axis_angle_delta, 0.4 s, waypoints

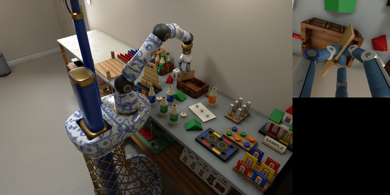R 582 22 173, -2 -3 -100, 25 97 -3, 1, tips 0 -11 146, 5 5 145, -6 5 145. Base. Camera -421 -855 947, 47 64 -60, 79 -62 -4

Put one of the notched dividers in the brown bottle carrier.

position: 4.7 -4.8 -2.9; rotation: -0.03 -0.02 1.00 14.4; gripper: 0.0; thumb: 0.0 1.3 -0.7; index: -1.3 -0.9 -0.9; middle: 1.2 -0.8 -0.8
base: 0.0 0.0 0.0
